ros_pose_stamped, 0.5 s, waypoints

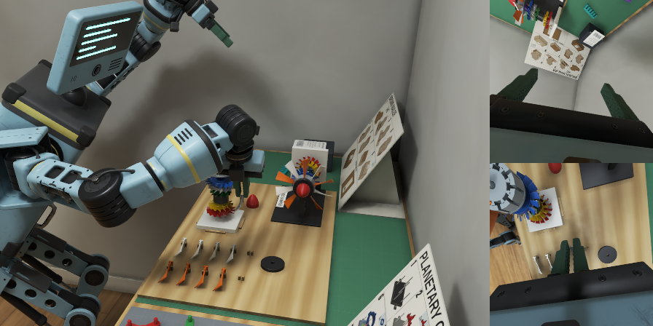R 612 -353 963, 11 33 -94, 95 -30 1, 8. L 603 48 1267, 71 0 -71, 0 100 0, 110. Base. Camera 493 -1432 1503, 11 91 -39, 99 -11 2
right_pose: {position: {x: 0.6125, y: -0.3525, z: 0.9629}, orientation: {x: -0.794, y: -0.582, z: -0.144, w: 0.101}}
right_gripper: {position: 0.0080}
left_pose: {position: {x: 0.6029, y: 0.0477, z: 1.2670}, orientation: {x: -0.001, y: 0.924, z: 0.001, w: 0.382}}
left_gripper: {position: 0.1100}
base: {forward: 0.0000, left: 0.0000, turn_left: 0.000}

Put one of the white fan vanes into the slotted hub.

right_pose: {position: {x: 0.5703, y: -0.2659, z: 1.0273}, orientation: {x: -0.794, y: -0.582, z: -0.144, w: 0.102}}
right_gripper: {position: 0.0000}
left_pose: {position: {x: 0.6029, y: 0.0477, z: 1.2670}, orientation: {x: -0.001, y: 0.924, z: 0.000, w: 0.382}}
base: {forward: 0.0002, left: 0.0001, turn_left: 0.000}
